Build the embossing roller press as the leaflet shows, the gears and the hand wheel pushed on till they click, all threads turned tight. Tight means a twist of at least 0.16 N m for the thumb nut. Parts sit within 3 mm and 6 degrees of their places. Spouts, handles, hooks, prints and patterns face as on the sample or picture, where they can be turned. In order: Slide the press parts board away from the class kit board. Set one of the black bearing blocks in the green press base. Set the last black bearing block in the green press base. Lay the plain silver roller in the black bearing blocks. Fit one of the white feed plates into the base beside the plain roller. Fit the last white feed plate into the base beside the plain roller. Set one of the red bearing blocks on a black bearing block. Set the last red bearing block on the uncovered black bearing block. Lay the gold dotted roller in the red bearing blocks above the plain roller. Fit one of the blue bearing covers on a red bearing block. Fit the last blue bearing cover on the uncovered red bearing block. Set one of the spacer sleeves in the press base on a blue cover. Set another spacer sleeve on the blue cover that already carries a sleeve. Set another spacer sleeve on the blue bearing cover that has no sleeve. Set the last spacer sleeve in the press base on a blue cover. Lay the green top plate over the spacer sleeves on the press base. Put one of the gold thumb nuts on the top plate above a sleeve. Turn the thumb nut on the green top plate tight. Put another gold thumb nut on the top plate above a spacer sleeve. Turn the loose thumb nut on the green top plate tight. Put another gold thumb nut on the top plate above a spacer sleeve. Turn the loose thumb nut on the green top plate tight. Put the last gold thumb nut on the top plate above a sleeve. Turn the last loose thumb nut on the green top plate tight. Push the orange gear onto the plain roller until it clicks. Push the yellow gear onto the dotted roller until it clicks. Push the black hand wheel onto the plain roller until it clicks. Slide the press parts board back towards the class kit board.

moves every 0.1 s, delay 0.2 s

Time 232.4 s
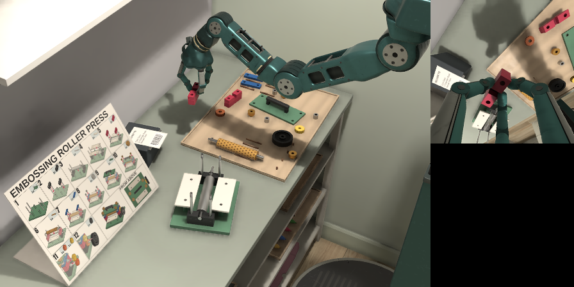C540 R488773639502600498598498481022t500476653i516509651m487508650e558741606

R489483444499476498500i495494497m502497499
R490487442499474499500i495494497m501497499
R492492440499473499500i495494497m501497499
R494495440499473499500i495494496m501497498
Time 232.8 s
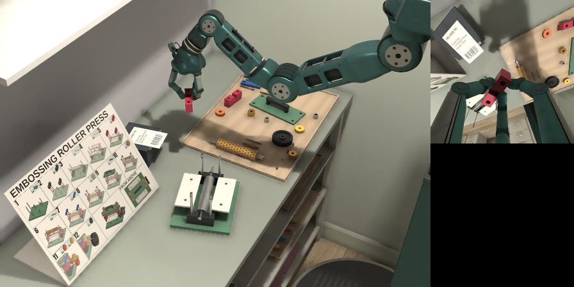C540 R484764616505600499599496514022t500476653i516509651m487508650e552739598

R496498440499472500500i495493496m501497498
R498500440499472500500i495493497m501497499
R500502440499472500500i495493497m501497499
R503503440499471501500i495493497m501497499
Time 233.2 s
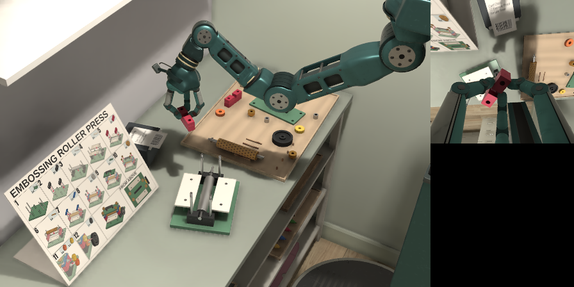C540 R482762591505600501585495552022t500476653i516509650m487508650e548739588

R506505441498471501500i495493496m501497499
R508508442498471501500i495493496m501497499
R510512444498471502500i495493496m501497499
R511518447498473502500i496493497m500497499
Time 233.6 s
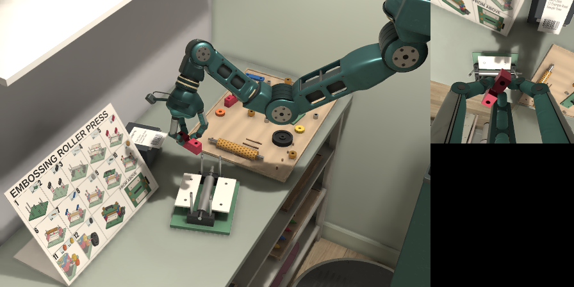C540 R484764569504600502561496579022t500476653i516509651m487508650e548741577

R511523457498478502500i496493497m500497499
R510526468499483501500t500511495i496493497m500497499
R508527482499490500500i496493497m500497499
R505524492499495500500i496493497m500497500
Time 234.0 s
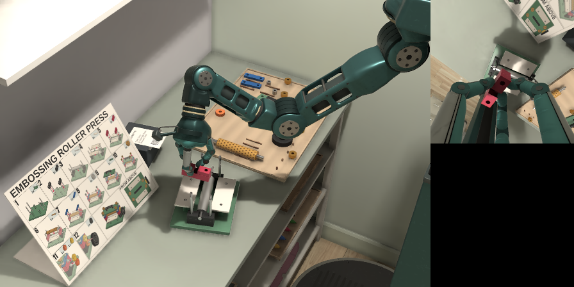C540 R489772546500600501524499597022t500476653i516509650m487508650e550745567

R502514499499498500500t500511496i496493497m500497500
R501505500i496493497m500497500
Ri496493497m500497499
Ri496493497m500497499
